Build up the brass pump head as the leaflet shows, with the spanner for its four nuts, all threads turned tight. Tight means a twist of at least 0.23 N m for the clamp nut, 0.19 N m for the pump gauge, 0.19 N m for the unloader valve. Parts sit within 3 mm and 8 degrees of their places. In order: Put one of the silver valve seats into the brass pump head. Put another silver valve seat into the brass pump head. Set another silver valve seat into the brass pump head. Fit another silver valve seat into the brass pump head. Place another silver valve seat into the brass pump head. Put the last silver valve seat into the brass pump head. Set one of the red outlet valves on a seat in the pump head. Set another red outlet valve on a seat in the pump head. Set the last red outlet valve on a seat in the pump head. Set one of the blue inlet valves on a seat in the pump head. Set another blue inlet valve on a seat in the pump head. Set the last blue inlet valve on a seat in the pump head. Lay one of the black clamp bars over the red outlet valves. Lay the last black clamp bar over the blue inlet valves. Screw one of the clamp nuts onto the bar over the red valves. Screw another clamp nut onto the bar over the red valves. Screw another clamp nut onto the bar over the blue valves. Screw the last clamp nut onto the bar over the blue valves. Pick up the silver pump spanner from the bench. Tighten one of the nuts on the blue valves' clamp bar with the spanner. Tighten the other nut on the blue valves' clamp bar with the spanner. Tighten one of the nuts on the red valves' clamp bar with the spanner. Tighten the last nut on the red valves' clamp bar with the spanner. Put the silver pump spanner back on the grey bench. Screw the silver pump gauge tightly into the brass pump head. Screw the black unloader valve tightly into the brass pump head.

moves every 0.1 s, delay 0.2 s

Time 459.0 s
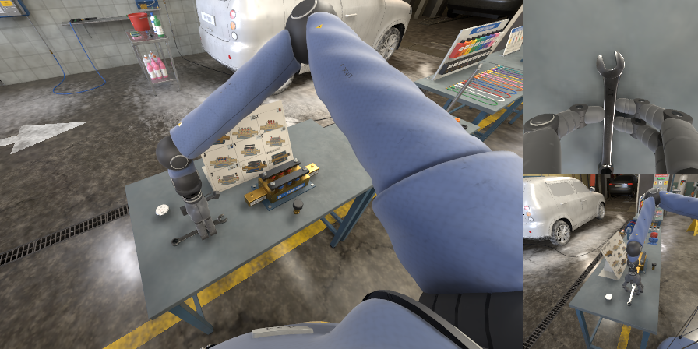C547 R447673345503600494551493415013t500480658i515515660m485515661e528527384 E485546

R500498498
R499497498
R499497499
R499496499
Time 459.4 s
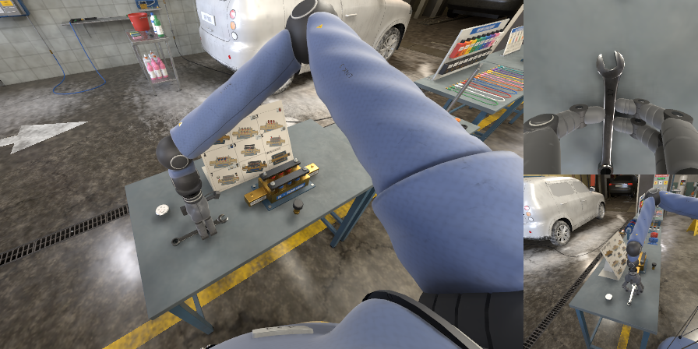C547 R448673345504600493551493415011t500480658i515514660m485514660e528527383 E485546

R500496499t500504499i500497499m500497499
Ri500496499
R499498499t500505498m500496498
Rt500506497i500495498m500495498
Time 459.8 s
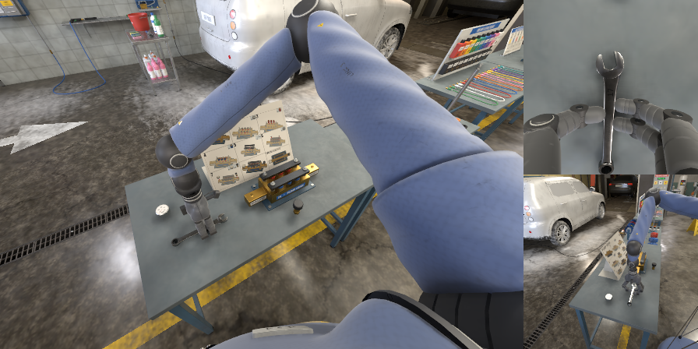C547 R448672345504600493551493415011t500481658i515514660m485514660e528526383 E485546

Ri500494498m500494498
R500498499t500507497i500494497m500494497
R500494499
R500489499t500508496i500493496m500493496
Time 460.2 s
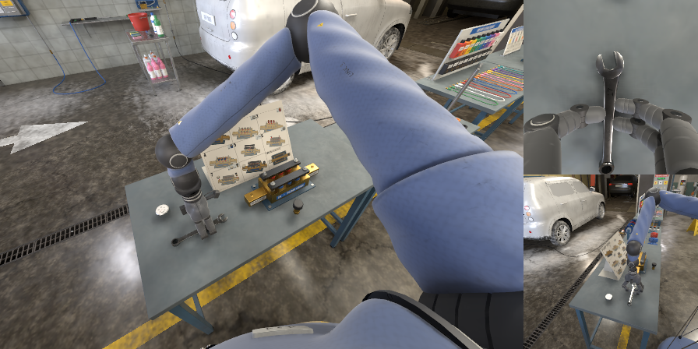C547 R447672345504600493551492415010t500481659i515514661m485514661e528526383 E485546

R499486499
R499485499500500499500
R499485499499500499500t500509495i500492496m500492496
R500484499498500499500
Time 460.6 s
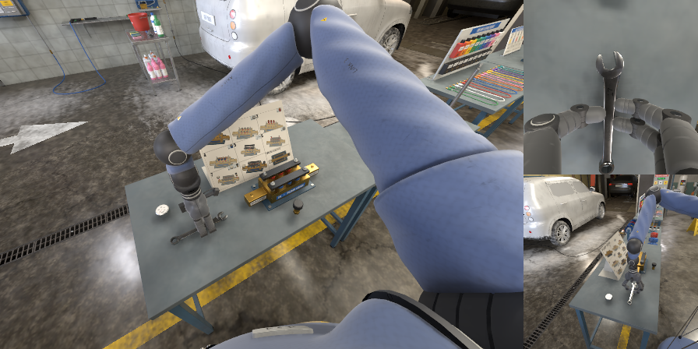C547 R447668345504600493551493415010t500481659i515514661m485514661e529524383 E485546

R507484501497498499500
R515482503497495499500
R526479507497491499500e528481499
R535476510497488500500e538477498
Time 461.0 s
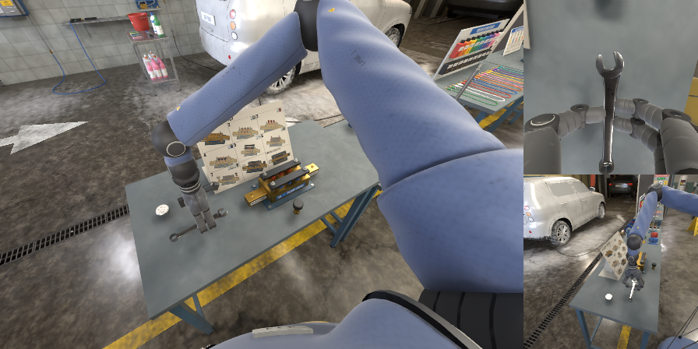C547 R450662346505599491553489416010t500481659i515514661m485514661e532520383 E485546

R543474512496487501500e548477497
R547473513496485501500e554477496
R550474513496484501500e557478494
R550475513497484502500e555479490
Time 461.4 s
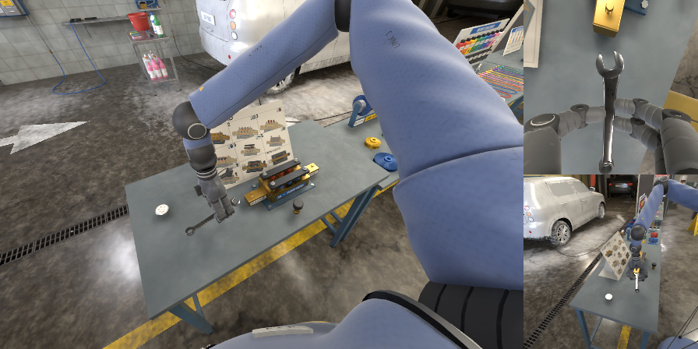C547 R465652350506599487567486427010t500481659i515514661m485514661e547511382 E485546

R550475513497484502500
R549476513497484502500
R546480513497485501500
R541486511498487501500e541490487
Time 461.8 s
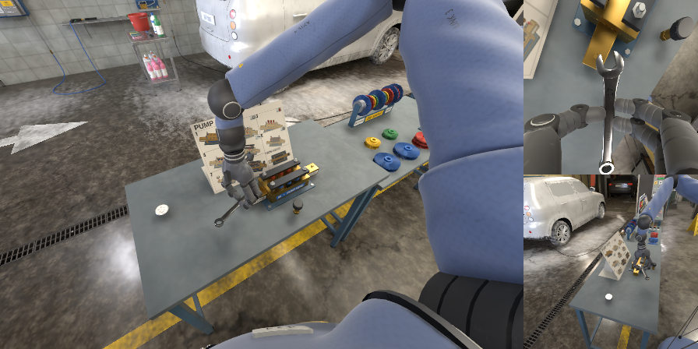C547 R486642356506599484582486445010t500481659i515514661m485514661e571501378 E485546

R533494509498489501500
R525500507499492501500e528509496
R515507504499495500500e520520503
R507509501e511521505
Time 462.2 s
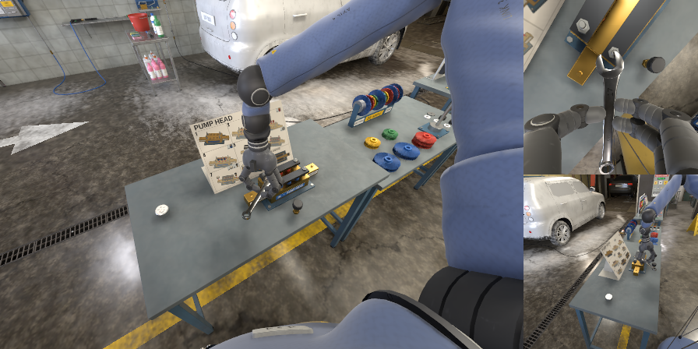C547 R502638361506598482591487461010t500481659i515514661m485514661e589497373 E485546

R501506500e503514504
R499501499
hold
hold
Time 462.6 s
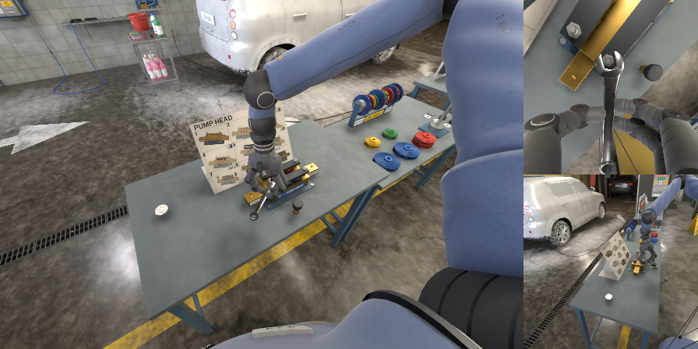C547 R505641362507598481592487464010t500481659i515514661m485514661e594504373 E485546

hold
R499499499
hold
hold
hold
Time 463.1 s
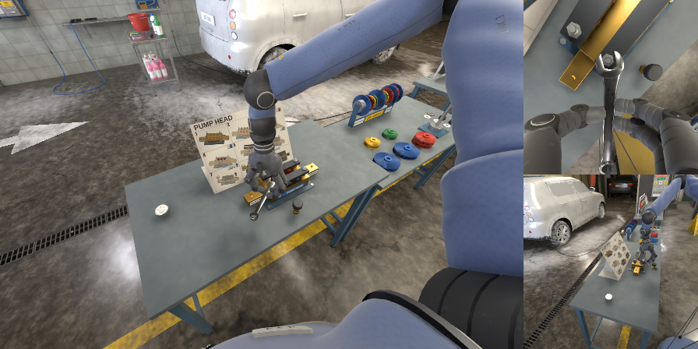C547 R505641362507598481592487464010t500481659i515514661m485514661e594504374 E485546

R498499494500501500500
R496500490500503500500
R495501488500504500500
R495502489500504500500
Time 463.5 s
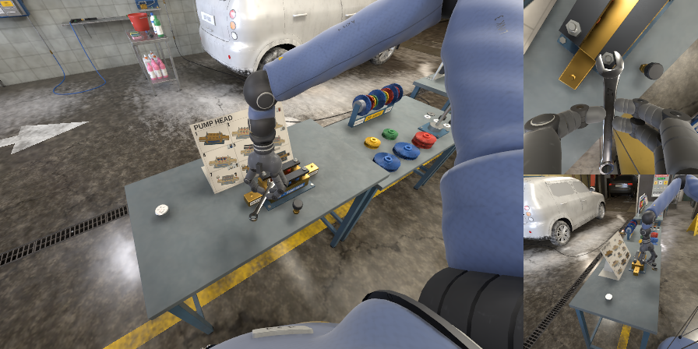C547 R505642361506598481592487463010t500481659i515514661m485514661e594504374 E485546

R496504493500503500500
R498506497
R499506499
R500505500
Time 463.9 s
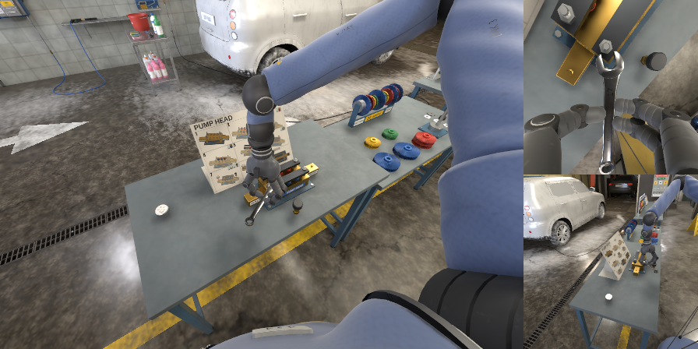C547 R503643358506598481590487458010t500481659i515514661m485514661e593506375 E485546

R500502501
R500500502
R500499503
R500499503
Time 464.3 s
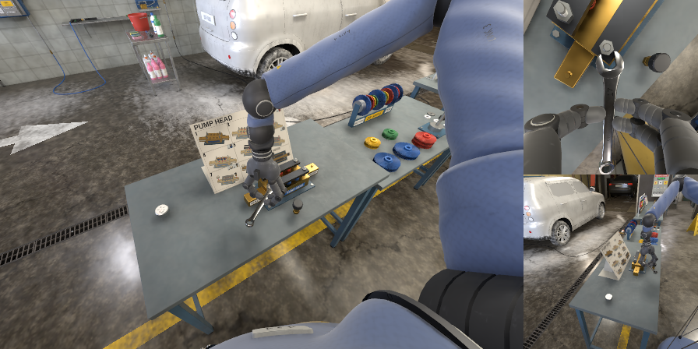C547 R503646358505598481590487458010t500481659i515514661m485514661e593508376 E485546

hold
hold
hold
hold
hold
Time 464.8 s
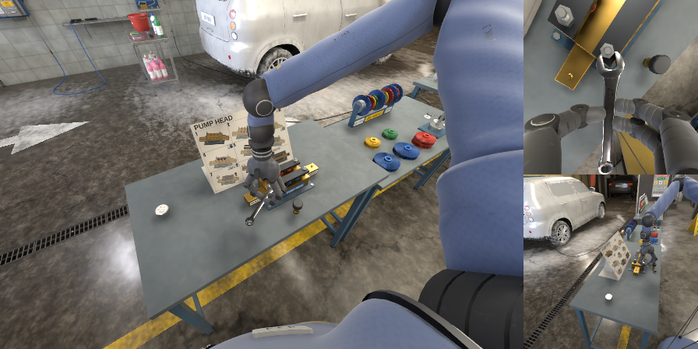C547 R503646359506598481590487458010t500481659i515514661m485513661e593508376 E485546

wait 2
R499498498
R499498496
R499496494
R498493493
R498490495e502493497
R499488499
R500490504
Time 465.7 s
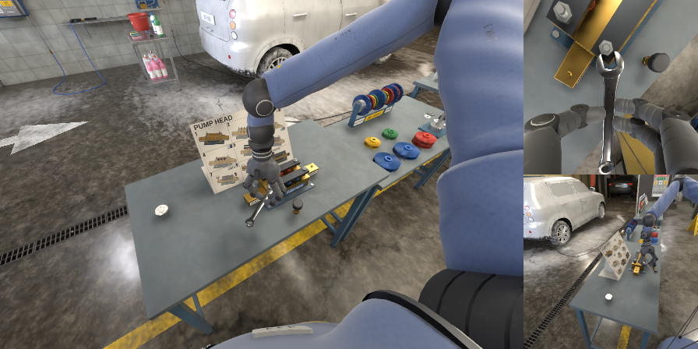C547 R503645357506598481590487458010t500481659i515514661m485513661e593508375 E485546

R501494508
R501497510
R501497509
hold
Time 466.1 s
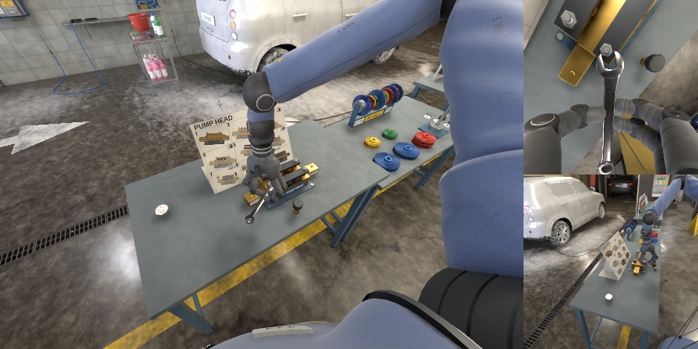C547 R503642359505598481590487458010t500481659i515514661m485513661e594505374 E485546

hold
hold
R499499499
hold
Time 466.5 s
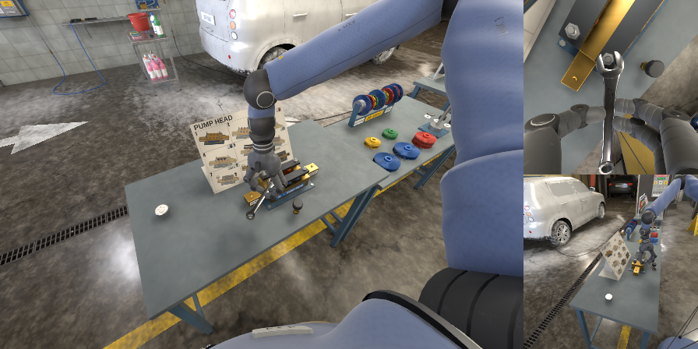C547 R504641362505598481590487458010t500481659i515514661m485513661e595505374 E485546

hold
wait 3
R499499494
R499500490500499500500
R499501488500498500500
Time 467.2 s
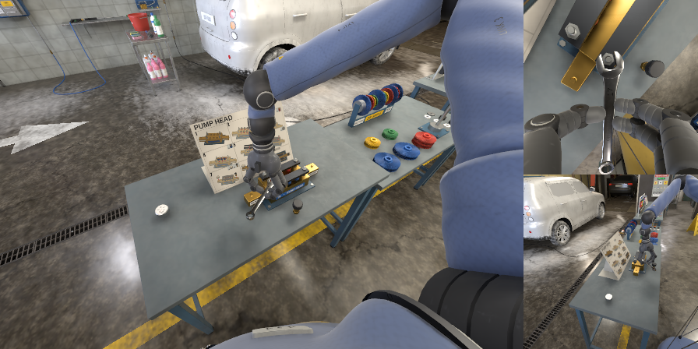C547 R504641362505598481590487458010t500481659i515514661m485513661e595505374 E485546

R499501488
R499503492
R499506496
R499507499
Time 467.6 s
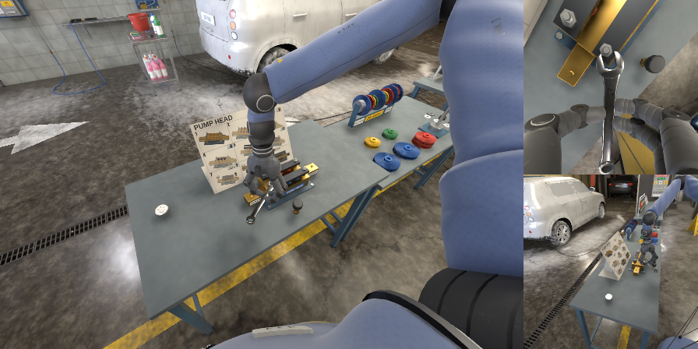C547 R504642358506598481591487460010t500481659i515514661m485513661e594505374 E485546

R500505500
R500502502
R500500503
R500498503
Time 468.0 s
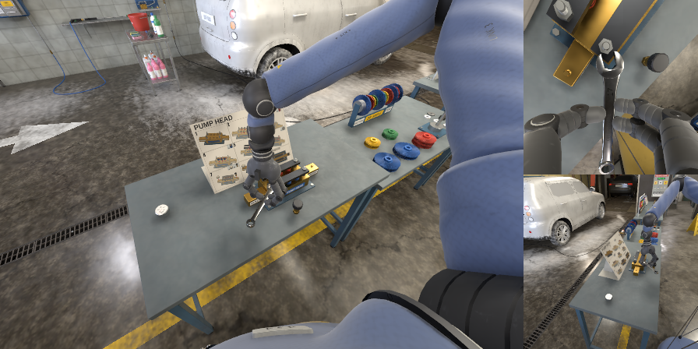C547 R504645357506598481591487460010t500481659i515514661m485513661e593508375 E485546

R500498502
R500498501
Re499497499
hold
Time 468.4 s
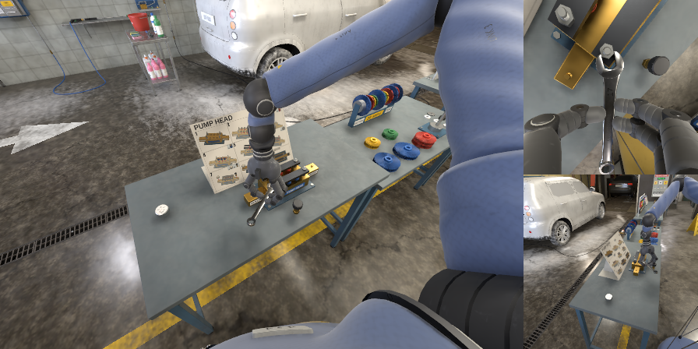C547 R504646359506598481591487460010t500481659i515514661m485513661e594508375 E485546

hold
hold
hold
hold
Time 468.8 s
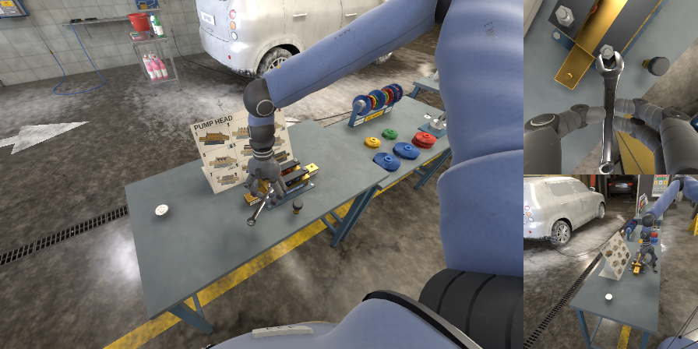C547 R504646359506598481591487460010t500481659i515514661m485514661e593507375 E485546

R500498503t500513493i500489494m500489494
R500498506t500514492i500489493m500488493
R500499508
R500499507
R497498506501506500500
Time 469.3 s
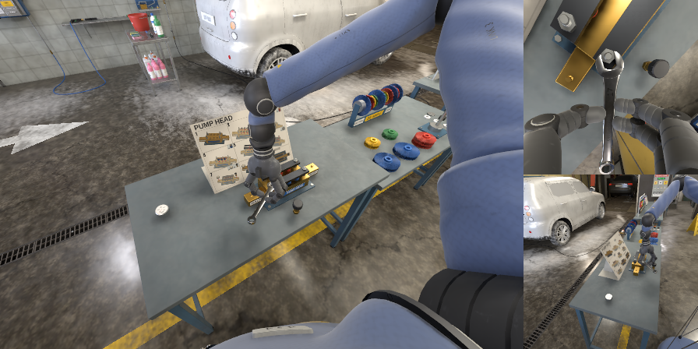C547 R504646361506598481591487460010t500481659i515514661m485514661e593507375 E485546

R493498504501512500500
R490498505500517500500
R489498506500520500500
R488499507500522500500
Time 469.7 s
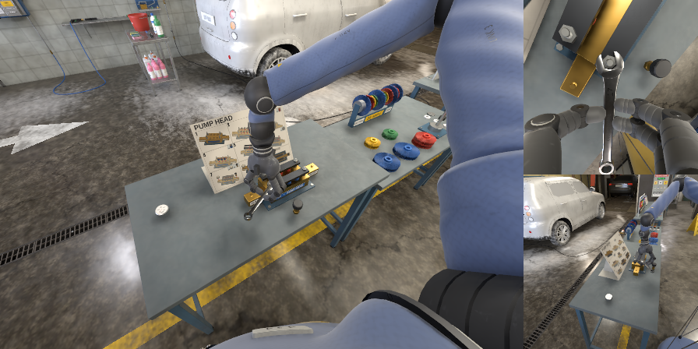C547 R503646363504598481586487450010t500481659i515514661m485514661e594508376 E485546

R489499508501522500500
R490498509501521500500e506507500
R490498509500521500500e507506500
R491498510500522500500e508509500
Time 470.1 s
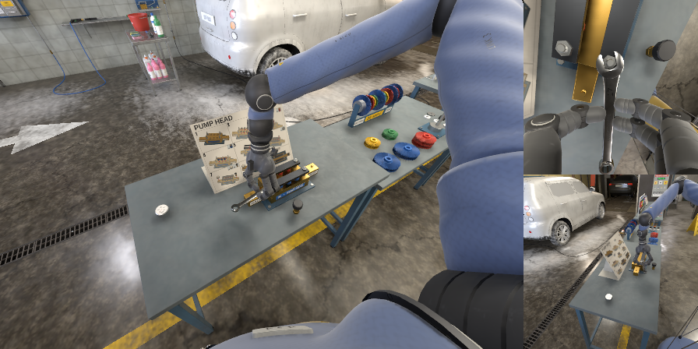C547 R498646367498598480567487427010t500481659i515514661m485514661e597512376 E485546

R492498511500522500500e509508499
R493498511501521500500
R494498511501521500500
R495498512501521500500
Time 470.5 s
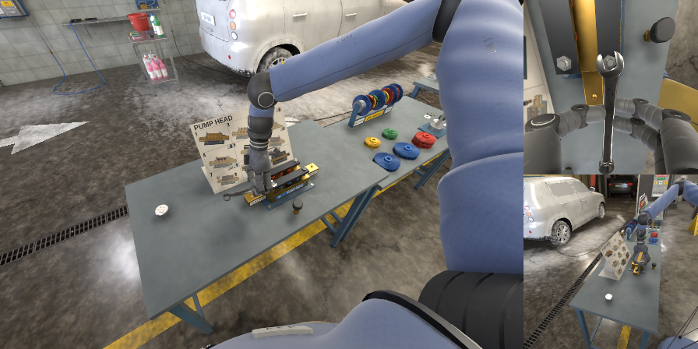C547 R494646371492598481542486410010t500481659i515514661m485514661e599514376 E485546

R496498512500521500500
R497498511500519500500
R498498509501516500500
R498498505501509500500
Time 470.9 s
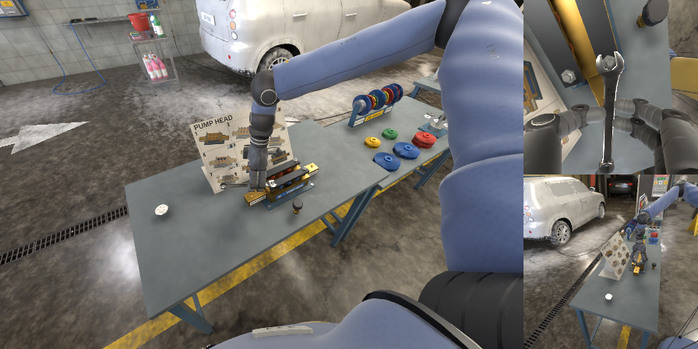C547 R493646376487598484513486402010t500481659i515514661m485514661e602518376 E485546

hold
hold
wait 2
R499498497501497500500
R498498495500493500500t500512493i500490494m500489494e497497501
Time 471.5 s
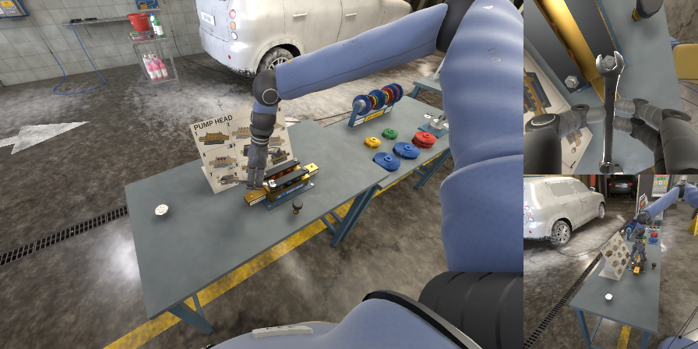C547 R492646378486598486502486401010t500481659i515514661m485514661e604520376 E485546

R495498494500494500500t500511493m500490494e494497502
R491498494e493497502
R490498494t500510494i500490495m500491495e493500502
R490497495i500491495
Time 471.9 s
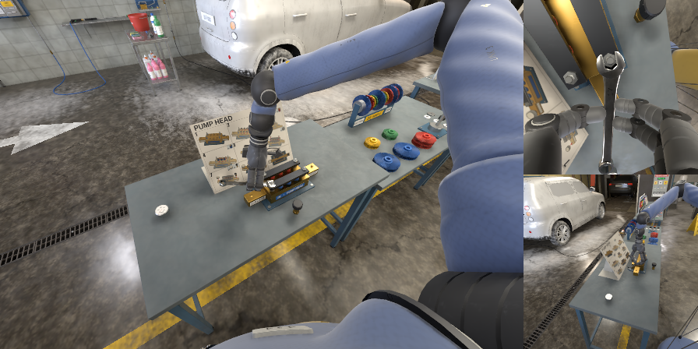C547 R491646377486598485509487401010t500481659i515514661m485514661e602519376 E485546

R492494496
R494491497
R497486497
R500483498500499500500
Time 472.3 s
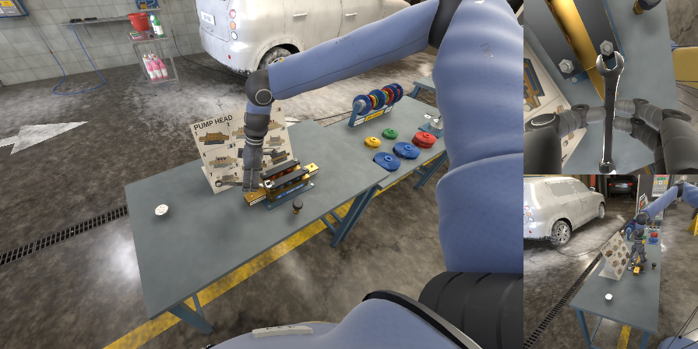C547 R488644375486598486509487401010t500481659i515514661m485514661e599518377 E485546

R506481499501494500500
R513482501502488500500
R519486502503484500500
R522490502502482499500e511488492
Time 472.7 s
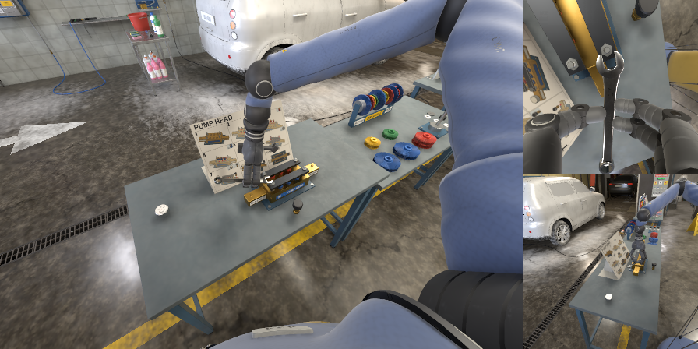C547 R489638375487598486514488402010t500481659i515514661m485514661e600514375 E485546

R523493501502481499500e509488492
R523495501502480499500
R523496502502480499500
R524497502502480498500
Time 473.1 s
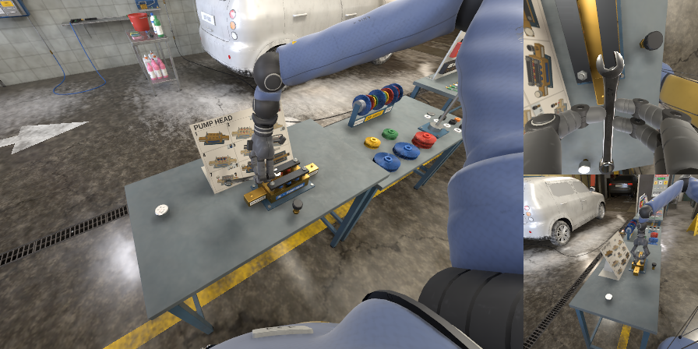C547 R499635376491599486539491409010t500481659i515514661m485514661e605509372 E485546

R524498502502481499500
R523498502502481499500
R524499502501481499500e508493493
R523499501501480498500e507493494
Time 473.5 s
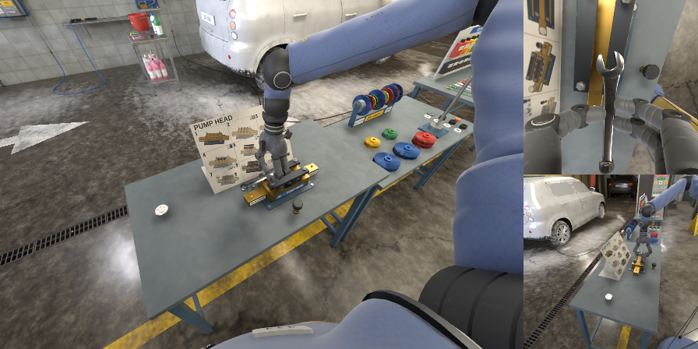C547 R509634378496599487563493423010t500481659i515514661m485514661e610506369 E485546

R523499501501480498500e508495494
R523500501501480499500e509497494
R523500502500481499500
R523499502500481498500
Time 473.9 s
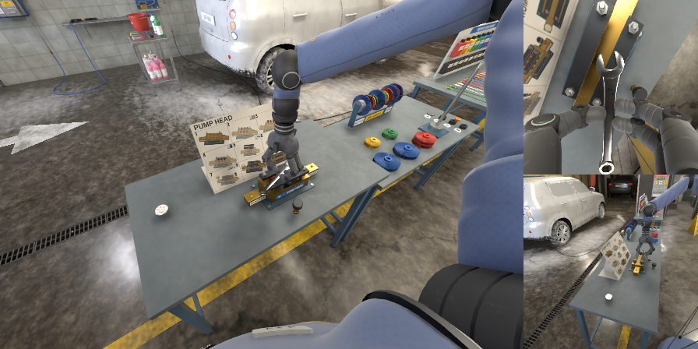C547 R519635379501599488583492444010t500481659i515514661m485514661e613504366 E485546

R523500502500480498500
R523500502500480499500
R523500501499481498500
R524499501499481498500e507496494
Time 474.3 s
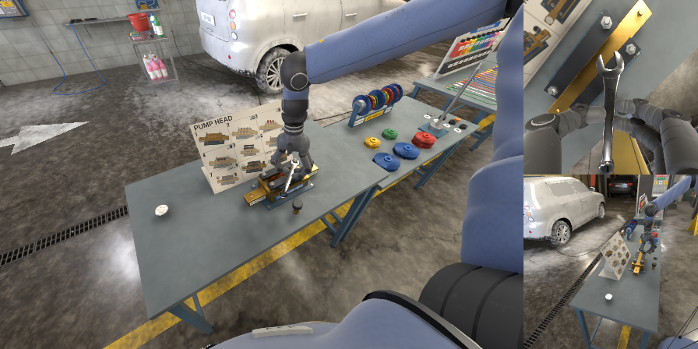C547 R529636380506599489595491470010t500481659i515514661m485514661e617502363 E485546

R523500502499480498500e507496494
R523501502499480498500e508498494
R523501502498481498500e508500495
R523501502498481498500e508500495
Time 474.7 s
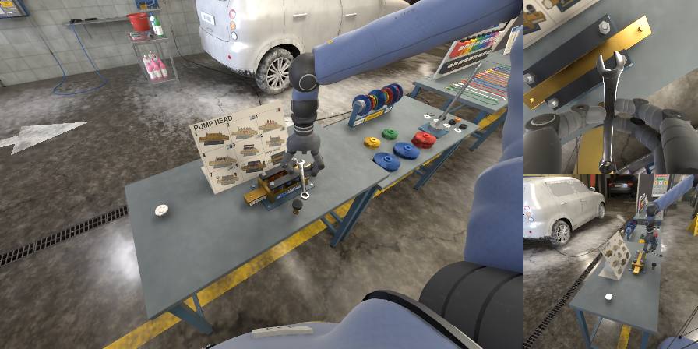C547 R539637382511599489599489498010t500481659i515514661m485514661e621501361 E485546

R522503501498481498500e508500496
R520506500498483498500e506503498
R514507500499488499500e504503499
R507507500499494499500e503505501
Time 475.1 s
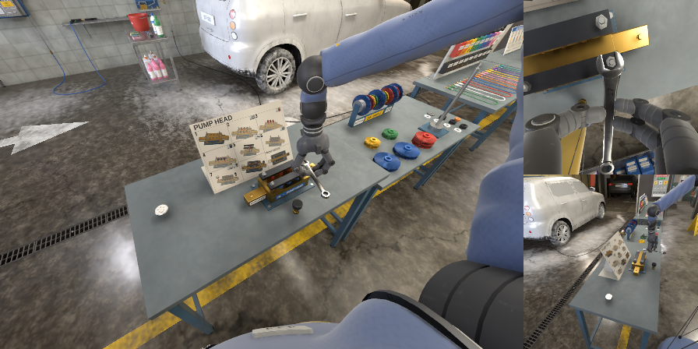C547 R549638383516598490596487525010t500481659i515514661m485514661e624500358 E485546

R502504499e500505502
hold
hold
hold
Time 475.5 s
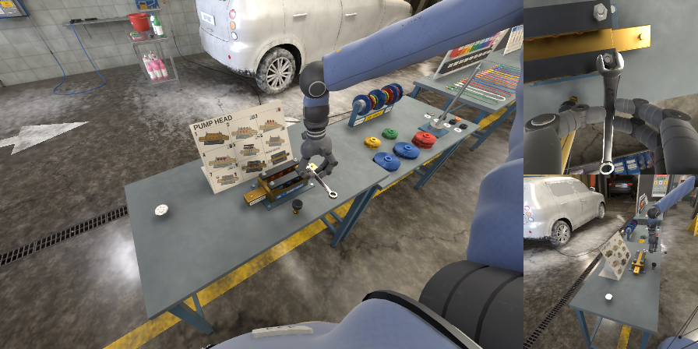C547 R553641383517598490593487533010t500481659i515514661m485514661e624501358 E485546

R499498499
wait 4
R501499495
R503500491
R505500489
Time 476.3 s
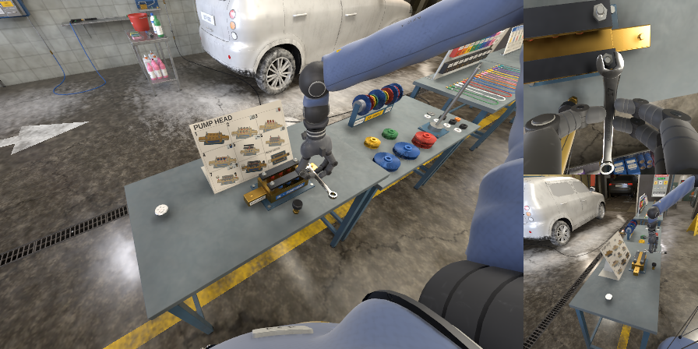C547 R552641383517598490593487533010t500481659i515514661m485514661e624501358 E485546

R505501490
R503503494
R500505497
R498506499
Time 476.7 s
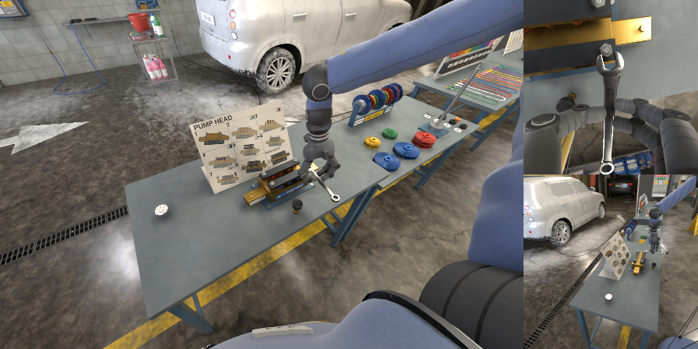C547 R554642380517598490593487533010t500481659i515514661m485514661e627502357 E485546

R498505500e503513504
R498502501e507516503
R497499502e507514502
R497498502
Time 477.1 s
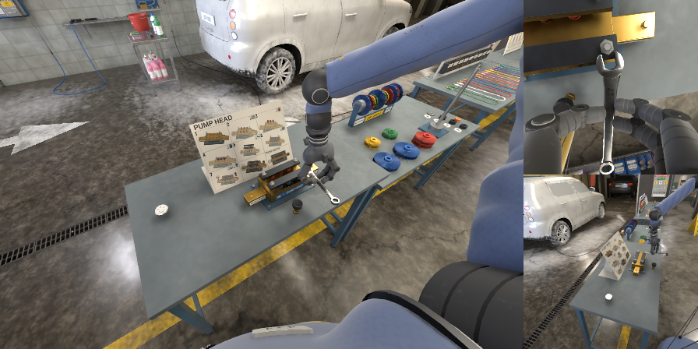C547 R555645380518598490593487533010t500481659i515514661m485514661e627505358 E485546

R497498502
hold
R498498499
R499498499
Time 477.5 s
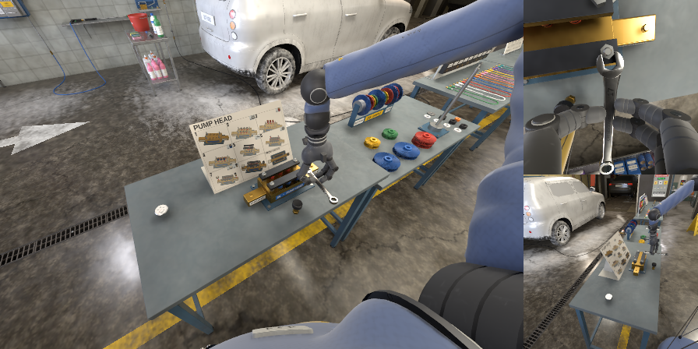C547 R553645381517598490593487533010t500481659i515514661m485514661e627508359 E485546

hold
hold
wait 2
R497498501t500512492i500489493m500489493
R495498504t500513492i500488493m500488493
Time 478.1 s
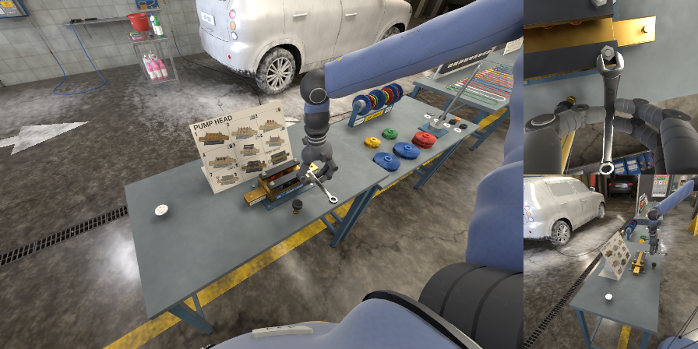C547 R553645381517598490593487533010t500482659i515514661m485514661e627508359 E485546

R494498505
R494498504
R493498501501505500500
R491498498501511500500
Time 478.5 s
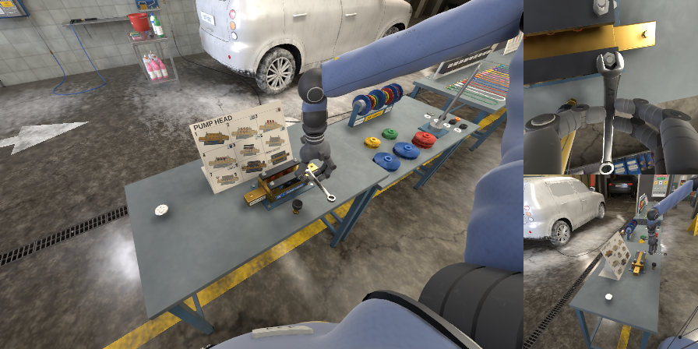C547 R552645383517598490593487533010t500482659i515514661m485514661e626508360 E485546

R488498496500517501500
R487498497500520501500
R486498498500521500500
R485498498500521500500e496506504
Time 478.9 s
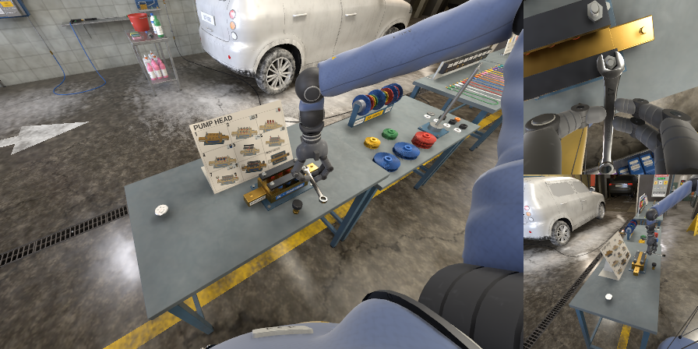C547 R548645383515598487598487515010t500482659i515514661m485514661e625509362 E485546

R485498499500521500500e498504503
R486498500500521500500e500506502
R486498502500520500500e502507502
R486498502501521500500e502509502
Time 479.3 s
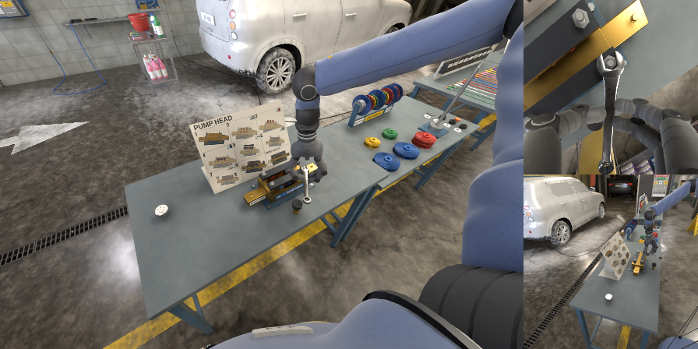C547 R543645382511598483598487485010t500482659i515514661m485514661e624511363 E485546

R486498503501521501500e503508501
R487499504500521501500
R487498506500521501500
R488498506500520500500
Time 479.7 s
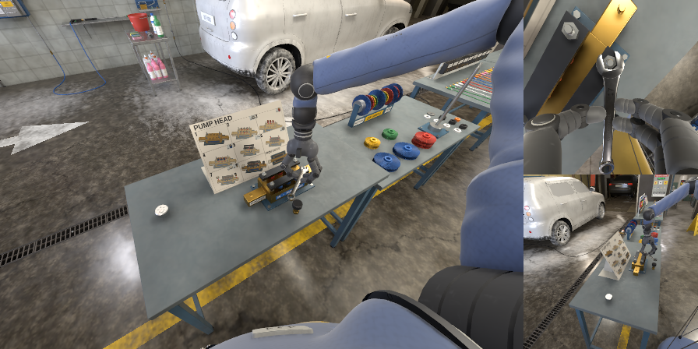C547 R537646384505598481589487456010t500482659i515514661m485514661e624514364 E485546

R489498506500518500500
R491498506500515500500
R494498503501509500500
R497498501
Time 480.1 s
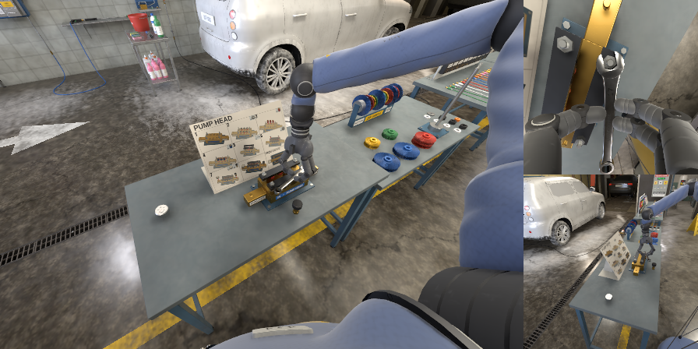C547 R533646386500598480573486433010t500482659i515514661m485514661e624517365 E485546

hold
R499498500500500501500
hold
hold
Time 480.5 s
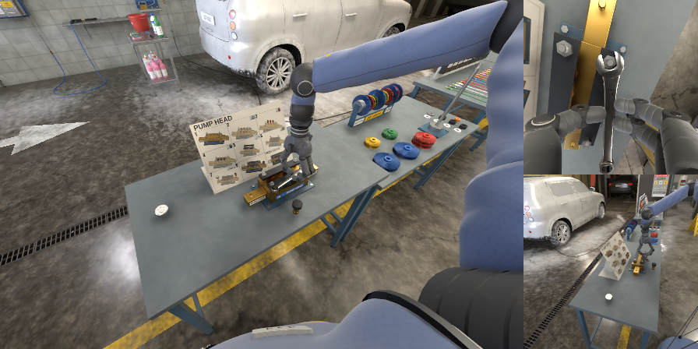C547 R532646387499598480569487429010t500482659i515514661m485514661e624517365 E485546

R500498498500496500500
R501498495500493500500t500511493i500489494m500489493
R499498493i500490494
R496498491500497500500t500510494m500490494e500499500
